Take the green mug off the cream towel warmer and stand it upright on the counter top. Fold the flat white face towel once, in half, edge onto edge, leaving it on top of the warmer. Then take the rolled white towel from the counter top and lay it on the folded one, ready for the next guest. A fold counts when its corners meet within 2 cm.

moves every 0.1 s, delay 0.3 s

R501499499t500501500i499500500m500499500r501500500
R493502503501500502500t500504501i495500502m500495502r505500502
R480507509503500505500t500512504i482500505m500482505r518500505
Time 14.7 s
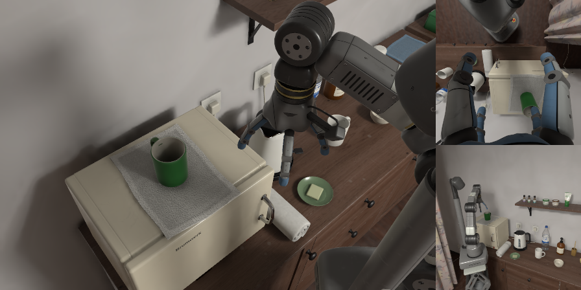C549 R530629362500600500401500511126t500427623i572500623m500572623r428500623e583604335

R467511515504500508500t500505501i493500502m500493502r507500502
R457514519505500511500t500511502i482500503m500483503r518500503
R454515521506499512500t500498499i502500499m500502499r498500499
R454515521506499512500t500506501i491500501m500491501r509500501
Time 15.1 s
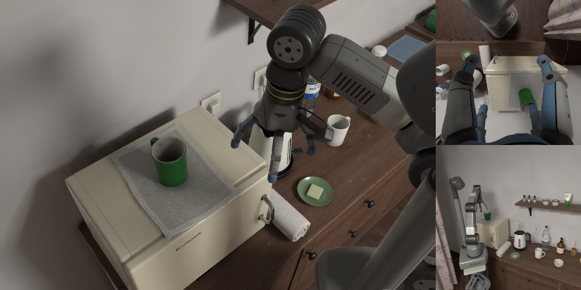C549 R521632366493600503401493511112t500436626i561500627m500561627r439500627e579606337

R454515521506500512500t500491497i513500496m500513496r487500496
R453516522506500512500i512500496r488500496
R456517521506500510500
R461519520505500509500t500497499
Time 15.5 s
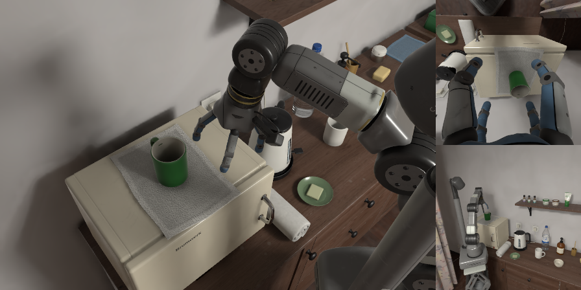C549 R500639376477597511403476509106t500438626i557500627m500557627r443500627e570611342

R472517516503500506500
R484514512
R493508507
R499502502
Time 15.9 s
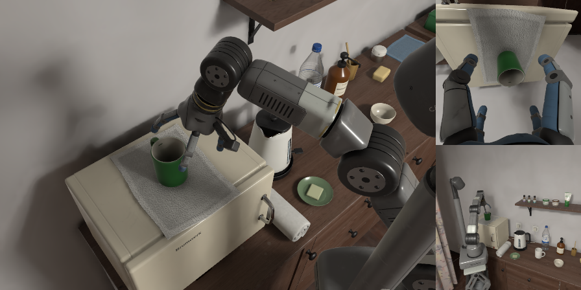C549 R484646384466593517407465507125t500430623i569500623m500569624r431500623e562617345

hold
hold
R501499499
hold
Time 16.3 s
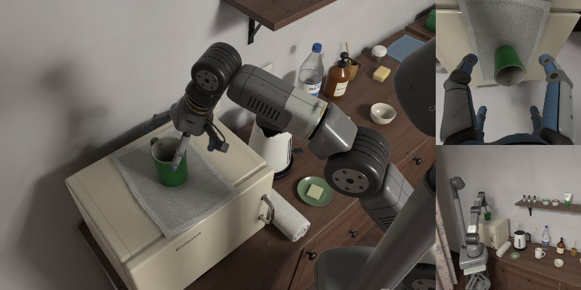C549 R481649387466592518407464507126t500430623i569500623m500569623r431500623e558622348

R500502499
R497511501500500499500
R493521503499500498500
R490527505498500497500
